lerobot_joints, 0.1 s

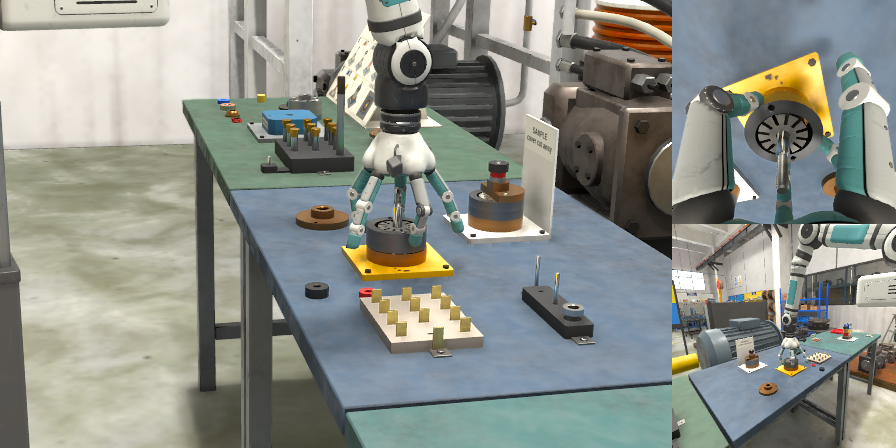R joints 4 62 103 0 14 -98, 529 -29 55, 0 0 -100, -8 100 0, 84, tips 0 -50 146, 90 -29 145, 29 40 146, -29 40 146, -90 -29 145. Torso joints 913. Base. Camera -222 -1446 542, 40 87 -29, 91 -41 2
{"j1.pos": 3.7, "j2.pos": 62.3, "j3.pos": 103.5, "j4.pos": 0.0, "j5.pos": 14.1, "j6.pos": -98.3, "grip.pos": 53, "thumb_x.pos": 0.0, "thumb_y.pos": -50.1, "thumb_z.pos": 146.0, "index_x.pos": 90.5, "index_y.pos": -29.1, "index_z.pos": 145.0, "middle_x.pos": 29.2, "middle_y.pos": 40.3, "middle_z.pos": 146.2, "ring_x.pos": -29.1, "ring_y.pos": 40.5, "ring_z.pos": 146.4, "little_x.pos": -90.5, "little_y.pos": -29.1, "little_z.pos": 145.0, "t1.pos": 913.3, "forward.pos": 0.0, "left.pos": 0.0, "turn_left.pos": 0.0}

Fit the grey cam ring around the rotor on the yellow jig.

{"j1.pos": 3.6, "j2.pos": 62.4, "j3.pos": 103.4, "j4.pos": 0.0, "j5.pos": 14.1, "j6.pos": -98.3, "grip.pos": 44, "thumb_x.pos": 0.0, "thumb_y.pos": -29.2, "thumb_z.pos": 140.1, "index_x.pos": 90.4, "index_y.pos": -29.0, "index_z.pos": 145.1, "middle_x.pos": 17.5, "middle_y.pos": 24.2, "middle_z.pos": 141.2, "ring_x.pos": -17.8, "ring_y.pos": 24.6, "ring_z.pos": 141.4, "little_x.pos": -90.4, "little_y.pos": -29.0, "little_z.pos": 145.1, "t1.pos": 913.3, "forward.pos": 0.0, "left.pos": 0.0, "turn_left.pos": 0.0}
